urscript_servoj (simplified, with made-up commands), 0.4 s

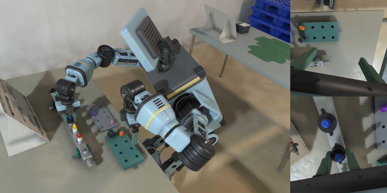R joints 137 0 -112 55 -65 82 128, 621 -11 95, 0 0 -100, -98 -20 0, 34. L joints 158 63 -93 121 120 -106 62, 382 291 256, 0 1 -100, 0 100 1, 110. Torso joints 329. Base. Camera 594 988 994, -28 -75 -60, -95 29 8
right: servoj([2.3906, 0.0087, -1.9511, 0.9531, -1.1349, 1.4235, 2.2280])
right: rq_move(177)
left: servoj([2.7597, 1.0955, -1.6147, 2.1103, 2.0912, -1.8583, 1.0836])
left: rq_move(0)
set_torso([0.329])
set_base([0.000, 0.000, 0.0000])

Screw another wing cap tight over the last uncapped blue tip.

right: servoj([2.3902, 0.0064, -1.9546, 0.9446, -1.1308, 1.4321, 2.2506])
right: rq_move(191)
left: servoj([2.7600, 1.0951, -1.6145, 2.1108, 2.0916, -1.8582, 1.0846])
set_base([0.000, 0.000, -0.0005])
